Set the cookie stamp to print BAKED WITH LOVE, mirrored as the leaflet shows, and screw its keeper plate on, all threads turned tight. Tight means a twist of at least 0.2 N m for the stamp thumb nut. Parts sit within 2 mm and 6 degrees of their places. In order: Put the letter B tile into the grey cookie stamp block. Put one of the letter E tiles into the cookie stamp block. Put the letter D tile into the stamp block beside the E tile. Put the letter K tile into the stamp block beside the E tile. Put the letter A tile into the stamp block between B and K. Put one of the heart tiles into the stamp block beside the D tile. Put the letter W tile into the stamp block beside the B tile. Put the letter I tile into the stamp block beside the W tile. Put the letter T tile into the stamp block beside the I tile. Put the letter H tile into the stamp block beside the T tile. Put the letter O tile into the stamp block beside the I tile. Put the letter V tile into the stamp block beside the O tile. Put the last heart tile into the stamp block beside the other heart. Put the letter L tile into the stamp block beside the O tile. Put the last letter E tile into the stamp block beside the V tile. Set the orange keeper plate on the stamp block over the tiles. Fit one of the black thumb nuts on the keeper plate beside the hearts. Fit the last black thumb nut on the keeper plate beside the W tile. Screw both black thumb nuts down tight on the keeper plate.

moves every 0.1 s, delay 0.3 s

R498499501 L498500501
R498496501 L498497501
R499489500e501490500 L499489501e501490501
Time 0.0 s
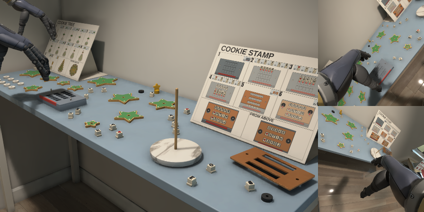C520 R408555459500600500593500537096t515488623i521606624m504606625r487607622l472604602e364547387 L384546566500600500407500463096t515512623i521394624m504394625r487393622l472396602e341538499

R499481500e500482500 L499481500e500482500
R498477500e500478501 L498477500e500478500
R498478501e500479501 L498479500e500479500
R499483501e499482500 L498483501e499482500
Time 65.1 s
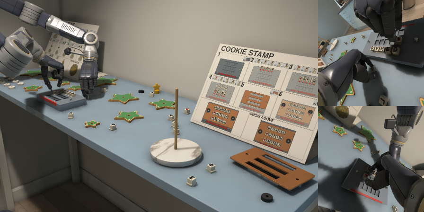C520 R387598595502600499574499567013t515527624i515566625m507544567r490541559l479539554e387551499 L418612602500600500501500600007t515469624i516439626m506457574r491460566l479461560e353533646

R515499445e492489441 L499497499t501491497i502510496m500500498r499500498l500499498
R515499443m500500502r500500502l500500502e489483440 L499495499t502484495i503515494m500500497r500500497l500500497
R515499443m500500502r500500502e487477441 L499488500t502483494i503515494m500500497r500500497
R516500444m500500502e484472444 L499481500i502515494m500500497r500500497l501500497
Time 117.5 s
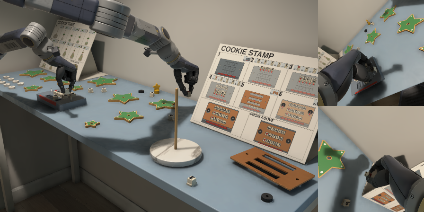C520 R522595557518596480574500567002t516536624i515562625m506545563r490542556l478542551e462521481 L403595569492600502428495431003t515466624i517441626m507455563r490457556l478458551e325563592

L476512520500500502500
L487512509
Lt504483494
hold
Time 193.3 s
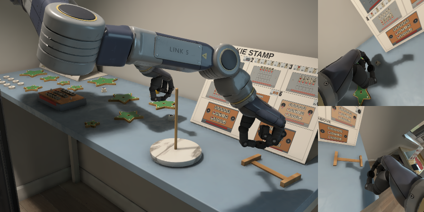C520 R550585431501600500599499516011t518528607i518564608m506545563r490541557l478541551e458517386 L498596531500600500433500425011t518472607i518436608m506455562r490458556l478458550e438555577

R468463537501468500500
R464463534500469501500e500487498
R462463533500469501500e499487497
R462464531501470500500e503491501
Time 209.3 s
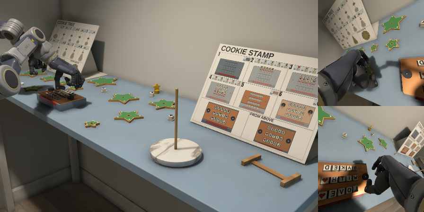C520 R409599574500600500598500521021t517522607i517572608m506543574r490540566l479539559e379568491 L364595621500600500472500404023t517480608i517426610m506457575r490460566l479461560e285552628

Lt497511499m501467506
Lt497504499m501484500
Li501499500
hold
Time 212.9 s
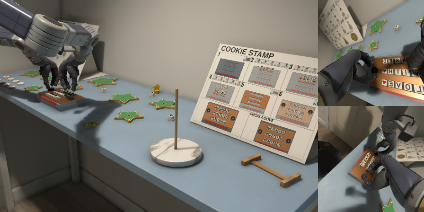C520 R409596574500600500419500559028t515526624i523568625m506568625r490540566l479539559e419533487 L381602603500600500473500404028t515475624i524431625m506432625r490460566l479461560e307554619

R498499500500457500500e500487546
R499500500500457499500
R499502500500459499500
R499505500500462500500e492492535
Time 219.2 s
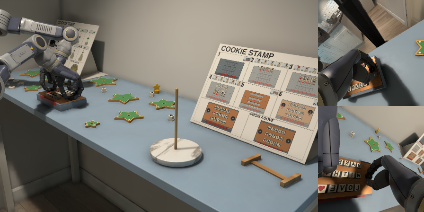C520 R409605574500600501595499531020t514528624i524562625m507563625r490543556l478542551e367571490 L381605603499600500566501575019t516470624i524437625m507436625r490457556l478459551e328539618

R498499499t502506499i500498500m500497499 L500497499t498495499i500503499m500503499
R499497499499498500500t500499500i500499500m500499500 L500495499500499500500t501500500i500499500m500501500
R499496499499489500500t500498500i500501500m500501500 L501494499500490500500t500501500i500498500m500499500e495499506
R498496499499478500500t500498500i500503500m500503500 L500494499500479499500t500502500i500497500m500498500e485504512
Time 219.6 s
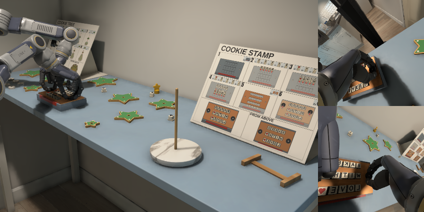C520 R409605574500600501595499530019t514529624i524563625m507563625r490543556l478542551e367571490 L380605603499600500567501575019t516471624i524437625m507436625r490457556l478459551e329539618

R498498499499467500500t500497500i500505500m500504500e522491474 L499496499500467499500t500504500i500497500m500497500
R499500498499458500500t500498500m500505500r500499502l500499501 L499499499500458500500t500503500
R499501498500453501500t501499500i500503500r500498506l501498505 L499500500500454500500i500498500m500498499r500501502l501502502
R498501498500451501500r500499504l500499503 L499500500500452500500r500502506l501502505
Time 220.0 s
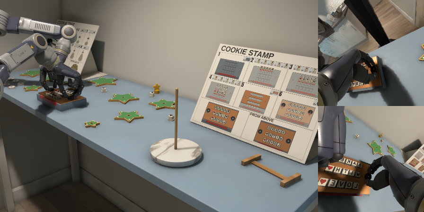C520 R408603575501600500582499558025t514525624i524565625m507566626r490543556l478542551e370570484 L381604603500600500542500591025t516473624i524434625m507433626r490457556l478459551e321541623

R499501498500453501500r500497504l500498505 L499499499500453500500t499500500r500502504l500501504
R499500499500455501500r500498504l500499504 L498499499500455500500r500503504l500501503e459525487
R500499500500456501500i500501500e549457505 L498500500500457500500r500502504l500500502
R501499501500457500500 L499500500500457500500
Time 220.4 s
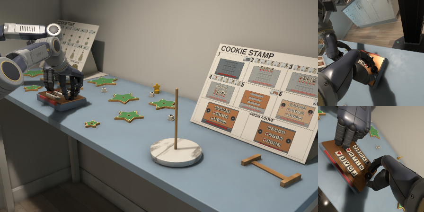C520 R408604574501600500533500595029t515524624i524568625m507569626r490541560l478541555e388560473 L381604603499600500481500598028t516475624i524432625m507432625r490459560l479461554e307550623

R500499501501457500500r500500502l501500501 L499500499500457500500l501500502
R500498501501454501500 L499500499500454500500r500499502
R499498501501449501500r500501501 L499500499500450500500l500500502
R498499501501447501500r500501501l500500501 L499500499500448500500
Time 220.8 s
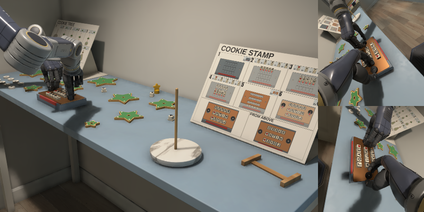C520 R409604574501600499461501592030t515524624i524569625m507569626r490539565l478539559e411540476 L381604603499600500419500559028t515475624i524432625m507431625r490461564l479461557e287564611

R499499501500447500500e515485555 L499500499501448500500
R499499501500448500500 L499500499501449500500e501507464
R499499501500450500500 L498500499501450500500e508503480
R499500500500451500500 L498502499500451501500e516500498
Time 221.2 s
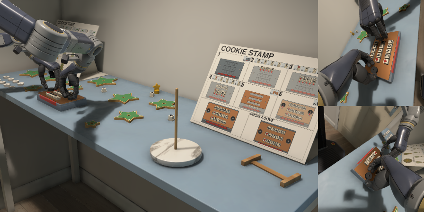C520 R408604574500600500407500538030t515524624i524569625m507569626r490540566l479539560e418535495 L381604603500600499401500486028t515475624i524432625m507431625r490460566l478461559e281572589

R499500499500451500500 L499501499501451501500
R499500500500455499500 L500500499501455501500
R499500500500463499500e493491532 L500499500501463500500
R499499499500474500500 L499499499501474501500
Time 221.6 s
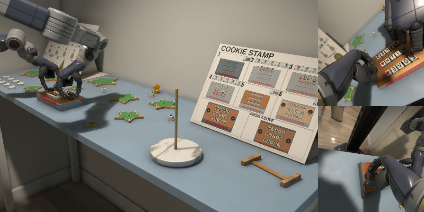C520 R408604574499600500407499464030t515524624i524569625m507569626r490540566l479539560e419529517 L381604603501600499437500423028t515475624i524432625m507431625r490460566l478461559e287572586

R499499499500488500500 L499500498500487501500
hold
hold
hold
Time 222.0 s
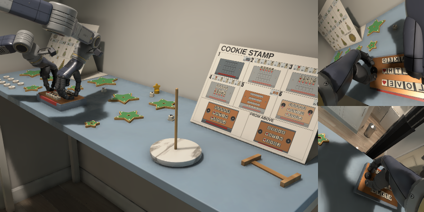C520 R408604575499600500427500431030t515524624i524569625m507569626r490540566l479539560e417527526 L381604603501600500471501404028t515475624i524432625m507431625r490460566l478461559e296570591

R499502499499500499500t500505500i500496500m500494499 L499501499t500495500i499505500m499505500
R499504499 L499503499500500501500
R499504499t500505500i500496500m500495500 L499504499t500495500i500506500m500505500
R499502499500501500500t500499500i500496500m499495500 L499502500500502500500t500501500i500506500m500502500
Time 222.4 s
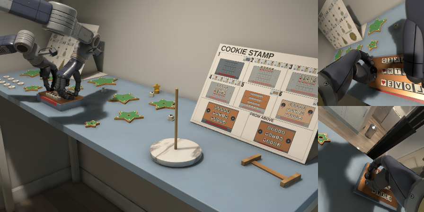C520 R408604574500600500428500431030t515525624i524569625m507569626r490540566l479539560e417526526 L381604603501600500472500404028t515475624i524432625m507432625r490460566l478461559e297570591

R499501499500510500500i500496500m499501500 L498501500500510500500t500499500i500501500m501500500
R499501499500521500500i500496500e504503487 L499501499500520500500t501494498i499502499m500502499
R500501500501532500500t501504499i499500500m500498499 L499501499500532500500t501489497i499503498m500503498r500500497l501500498
R500500499500540500500t503509498i499499499m500495499r500500498l500500498 L499500499500540500500t501487496i499505498m499505498
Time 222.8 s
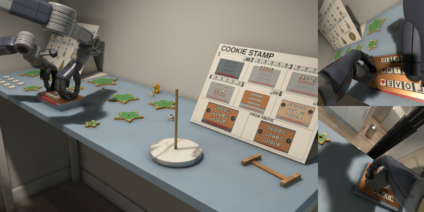C520 R408605574500600499424500435022t514526624i524563625m506563626r490540566l479539560e417528526 L381605603500600500466500406021t515473625i524438626m506436625r490460566l478461559e295570591

R499500499500544500500t502512497i499496498m500493498r500500497e505512461 L499500499500543500500t500488497r500500497l501499497
R499500500500544500500l501500497 L499500499500544500500i499506499r500500497
R499500500501544500500r500500497e500512455 L499500500500544499500l500500498
R499500499501545500500r500500497l501501498 L499500500500544499500r500500497l500500498
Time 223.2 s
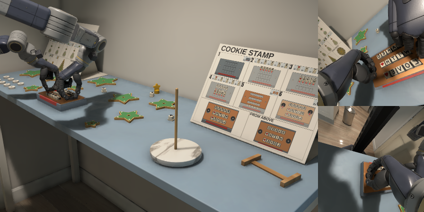C520 R408605574500600499401500485019t514528624i524563625m506563625r490540565l479539558e419531513 L381605603499600500422499437018t516470624i523437625m506437624r490460563l479461557e284573584

R500500499500547500500r500500497l500500498 L499500500500547500500
R500500500500549500500r500500497l500500498e488512453 L499500500500549500500r500499497l500499498
R500500500500549500500 L499500500500549500500
R500500499500547500500r500501497l500501498 L499500500500548500500t499489497m501503499r500499498l500499498
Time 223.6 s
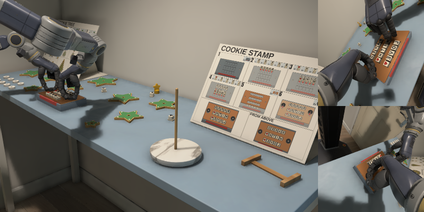C520 R408605574500600499414500550019t514529624i524562625m506563625r490540561l479540556e417537492 L381605603499600500400499500018t516471624i523437626m506437625r490460560l479460554e283573585

R500500499500545500500 L500500500500546500500
R499500499500542500500 L500500500500543500500
R499500499500541500500r499501498l500501498 L499500499500542500500r499499499l500499499
R498500499500541500500 L499500499500542500500
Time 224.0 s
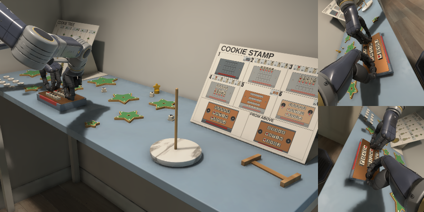C520 R409605574500600499467500595019t514529624i524562625m506563625r491541558l479541553e411541475 L381605603500600500424500565019t516471624i523437626m506437625r490459557l478459552e291568602

R499500499500542500500 L499500499500542501500
R499500500499543500500m500494498r500502499 L499500499501543501500t498489497r500498499
R499500500499544500500 L500500499501544500500
R499500499499543500500 L500500499500543500500
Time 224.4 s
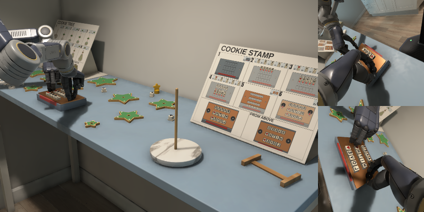C520 R408605574499600501528500596019t513529624i524562625m506563625r490542556l478542551e396553471 L381605603500600500477500597019t516471624i523437626m507437625r490458556l478458551e304558615

R499499499499539499500 L499500499500539500500
R499499500499535499500 L500500499501535500500
R499500499499529500500 L500500499501529500500e526481496
R498500498499523500500t503513497i499499500 L499500499501523500500
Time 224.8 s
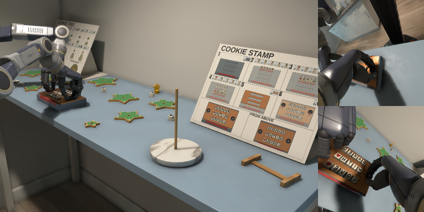C520 R409605574499600501579500561019t513528624i524562624m506562625r490543556l478542551e374568481 L381605603501600499537501593019t516471624i523437626m507437625r490457556l478458551e320548617

R498500498499513500500 L499500499501514500500
hold
hold
R498498499t502509498m500495498 L500498499501501500500t499491498i500505498
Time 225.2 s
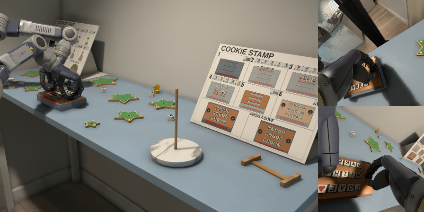C520 R409605575500600501595500532019t513528624i523562625m506562625r490543556l478542551e366572490 L381605603501600499566501575019t515471624i523437626m507437625r490457556l478458551e327542616

R499496499t501503499i500499499m500498499 L500496499501500500500t499497499i500502499m500501499
R499495499500493500500t500499500i500501500m500501500 L500494499500494500500t500501500i500499500m500499500
R499495498500486500500t500498500i500502500m500502500 L499494499500486500500t500502500i499498500m500498500
R498497498500480500500t500497500i500504501m500504500e505497486 L498496499500480500500t500504500i499498500m500497500
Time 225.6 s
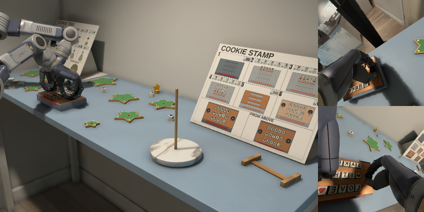C520 R409605575500600500595500531020t514528624i523562625m506563625r490543556l478542551e366572490 L381605603500600500567500575019t516471624i524437626m507436625r490457556l478458551e328542616

R498500499500474500500i500504500m500505500r500499502l500499501 L498499500500474500500i499497500m500496500
R499501499500465500500i500504500m500504500r500498504 L499500500500465500500i500496500r500501502l500500502
R499501499500457500500t501500500r500497505l501498505 L500500500501457500500r500502506l501502505
R499501498500453500500r500499506l501499503 L499500499500453500500r500502504l501504505e458527495
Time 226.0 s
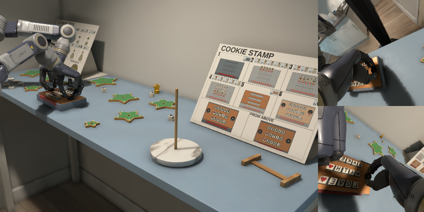C520 R408603575500600501582500557026t514525624i523566625m506566625r490543556l478541551e369570484 L381604603500600500542500591026t515474624i523434626m507433625r490457556l478458551e321546618

R499500498500452501500 L498500499500453500500r500502506l501502505
R499499499500453501500r500500504l500500502e560455492 L498500500500454500500r500501505l500500503
R500498500500455501500r500500502 L499500500500455500500l500500503
R500498501501455501500r500500502 L499499500500455500500r500500502
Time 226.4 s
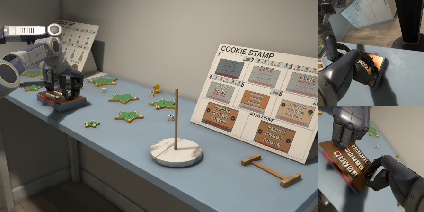C520 R408604574500600499536501593029t514525624i523568625m506569625r490540562l479540555e386561473 L381604603500600500485500599029t515475624i523431626m507431625r490459561l479461556e308555617

R501498502501455500500l500500502 L499499499500455500500r500500501
R500499502501454500500 L499500499500454500500
R498499501501451501500 L499500499501452500500
R498499501501449501500l501500501 L498500499501450500500
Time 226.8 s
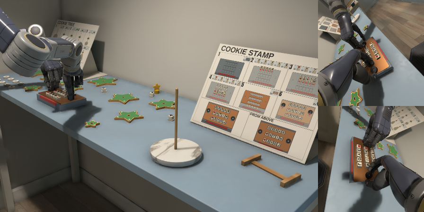C520 R409604574500600499461501592029t514525624i523568625m506569625r490541565l478539557e411541476 L381604603500600500420500560029t515475624i523431626m507431625r490460566l478461559e290568601

R499499501500449501500 L499500499500450500500
R499499501500450500500e512483554 L499500499500450500500
R499499501500451500500l500500501 L499501499501451500500e502501488
R499500500500451500500 L499501499501452500500e512500497
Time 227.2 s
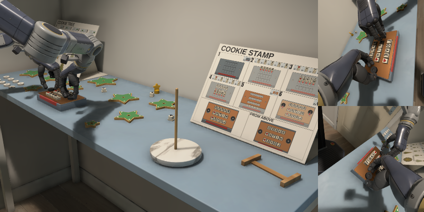C520 R409604574500600499409500541029t514525624i523568625m506569625r490541566l479539559e418537495 L381604603500600500401499490029t515475624i523431626m507431625r490460566l478461559e282573584

R498500500500451500500 L500501498501452501500
R499500500500453499500 L500500499501453501500
R500499500500462499500e494489533 L500499499501461500500
R499499499500472500500 L500499499501471500500
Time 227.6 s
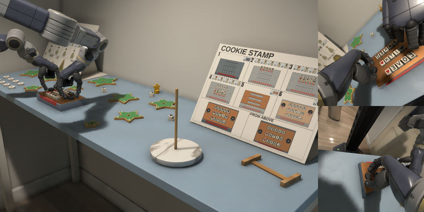C520 R408604574500600500405499468029t514525624i523568625m506569625r490541566l479539560e419530517 L381604603500600499433499426029t515475624i523431626m507431625r490460566l478461559e286573582

R499499499500485500500 L499499499500484501500
hold
hold
hold
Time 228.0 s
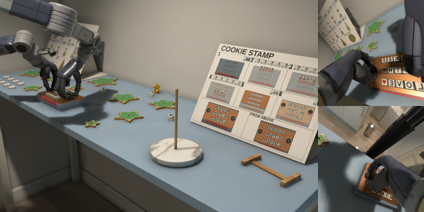C520 R409604574500600500428500431029t514525624i523568625m506569625r490541566l479539560e417527526 L381604603500600500472500404029t515475624i523431626m507431625r490460566l478461559e296571587

R499502499500500500500t501503501i500498501m500496500 L500503499t500497500i501505499m500504500
R499504499t501504501i501497501m500495500 L500505499t500496500i501506499
R498503500t500505500i500496500m500495500 L500504499t500496500i500505500m500504500
R498501500500501500500t500506500i500494500m500495500 L499502499500502500500t500496500i500504500m500504500
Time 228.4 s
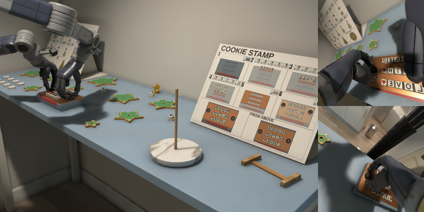C520 R409604574500600500428500431028t515525624i523568625m506568625r490541566l479539560e417527526 L381604603500600500472500404027t515475624i523432625m507432625r490460566l478461559e297571587

R498501499500510500500t500501500i500494500m500499500 L499500499500510500500t500501500i500504500m500499500
R499501499500521500500t500503499i500499499m500498499 L499500500500520500500t499500500i500501500m499501500
R499501499500532500500t501508497i499498498m500497498r500500499l500500499e505507477 L499501499500532500500t500495499i499501499m499503499
R499501499500541500500t503513496i499497498m500494497r500500497l500500497 L498501499500541500500t500490498i499503499m500505499r500500497l501499498
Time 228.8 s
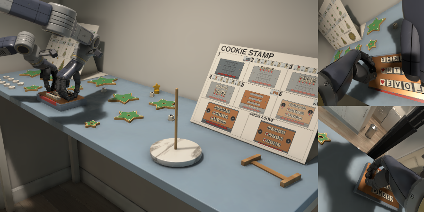C520 R408605574500600500426500432021t515528625i524564626m506564626r490541566l479539560e417527527 L381605603500600500469500405021t515472624i524437625m507435625r490460566l478461559e296571587

R499501499500544500500t504514497i499495499l501500497e504512460 L498501500500544500500t500488497i499504499m500505498
R499500499500545500500t505512497r500500497 L498500500500544499500t498490497r500500497l501500497
R499500499500545500500r500500497l501501498e499513455 L499500500500544499500t498489497i499505499m500505498r500500497l500500498
R499500499500545500500t505512497l500500498 L499500501500544499500l500500498
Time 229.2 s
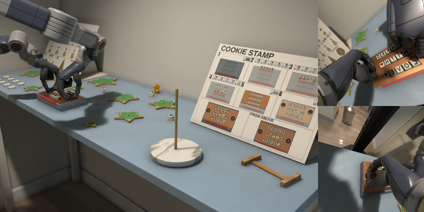C520 R409605574501600500401501485019t513529624i524563625m507563625r490541563l479539557e419532512 L381605603499600500421499438019t517471624i524438625m506436625r490460564l479460558e284573581

R499500499501546500500r500500497l500500498 L499500501500546499500i500504499r500500497l500500498
R499500499501549500500l500500498e486514452 L500501501500548500500
R499500499500550500500r500501497l500501498 L500501501500550500500t497489497i500503499r500499497l501499498
R499501499500550500500 L500500502500550499500
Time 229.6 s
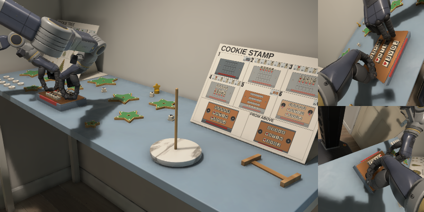C520 R409605574501600499413501549019t514529624i524563625m507563625r490540560l479540555e417538492 L381605602499600500400499501018t517471624i523439625m506436625r490460561l479460555e284573582

R499501499500547500500t505512497m499494498l500501498 L500500501500547499500r500499498l500499498
R499501499501544500500r499501498 L500500501500543500500
R498501499501542500500 L501500500499542500500
R498501500500542500500 L501500500499542500500m500504499r499499499l500499499
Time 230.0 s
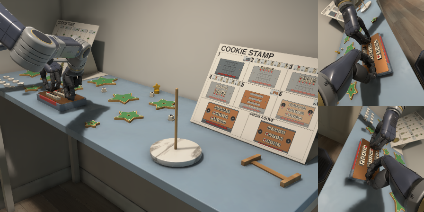C520 R409605574500600499468501595019t514529624i524563625m506563625r490541558l479541552e409543476 L380605603500600501426500567018t517471624i524439625m506437625r490459558l479459553e293569596

R498501500500543500500 L501500500500543500500
R498500500500545500500 L501500500500544500500
R499500500500545500500 L501500500500544500500t496488497m500503499r500499499
R499500500500543500500 L501500499500542500500
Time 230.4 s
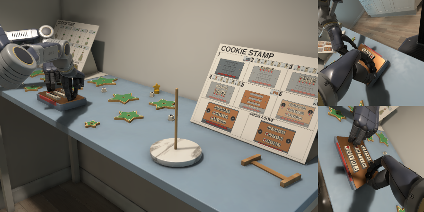C520 R409605574500600500530501595019t514529624i524563625m506563625r490542556l478541551e394555472 L380605603501600500480500598018t517471624i524439625m506437625r490458557l478458552e306561608

R499500500500539499500 L501500499500538500500
R499499501500534499500e462517532 L501500499500534500500
R499500500500528500500 L501500498500528500500t495490497m500505498
R499500499500522500500 L500500498501521500500
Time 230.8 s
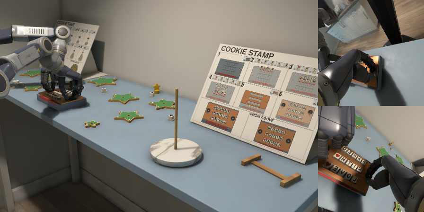C520 R409605574499600500580501560019t515529624i524563625m506562625r490542556l478541551e371569482 L380605603501600500540500592018t517470624i524438625m507436625r490457556l478458551e321550613

R499500500500512499500 L500500498500512500500
R499500500500504499500
L501500498500501500500
hold
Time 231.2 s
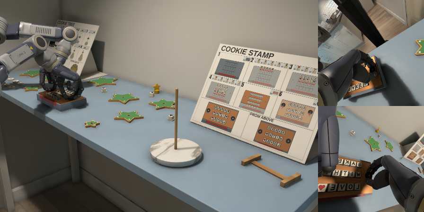C520 R409605574500600500595500532019t514529624i524563625m506562625r490542556l478541551e365572491 L381605603500600499566500575018t517470624i524437625m507436625r490457556l478458551e328546612

Rt504509498i499496499m500497499r500501500 Lt496492498i499504499m500504499
R499498500t501503500i500499500m500499500 L500498498t499498500i500501500m500501500
R499496500t500499500i500501500m500501500r500499500 L500496498500499500500t500501500i500499500m500499500
R499495500500494500500t500498500i500502500m500502500r500499500 L500495498500494500500t500502500i500498500m500498500
R499495499500487500500t500497500i500503500m500503500 L500495499501487500500t500503500i500497500m500497500
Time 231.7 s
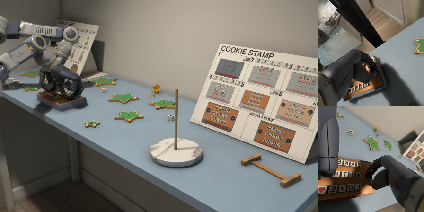C520 R409605574500600500595500532019t515529624i523563625m506563625r490542556l478541551e365572491 L381605603500600499567500574018t517470624i524437625m507436625r490457556l478458551e328545612

R499496499501481500500t500497500i500504500m500503500e495499489 L499497499501481500500t500503500i500497500m500496500
R499498499501476500500i500503500m500503500r500499502l500499502e513495481 L498499499500476500500
R500500498500466500500i500502500r500499504l501497503 L499500500500466500500i500498500r500501502l500501502
R499501499500457500500t501500500m500502500l501499505 L499500500500457500500t499500500i499499500r500501504l500502503
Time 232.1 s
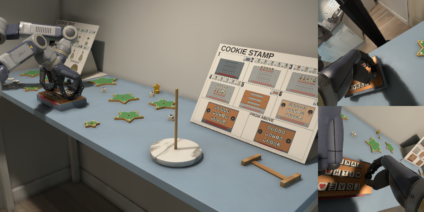C520 R408604575499600500590501544025t514526625i524566626m506566626r490541556l478541551e363572488 L381604603501600500557500582025t517473625i525434626m507433626r490457556l478458551e324548612

R499501499500453500500r500500506 L499500499500453500500t499500500r500503505l501502506
R499500499500452501500l500499503 L499499499500453500500r500501506l500500504
R499499499501453501500r500500504l500500502 L498499500500453500500l500500503
R500498500501453501500l500500502 L498500500500453500500r500499503l500500502
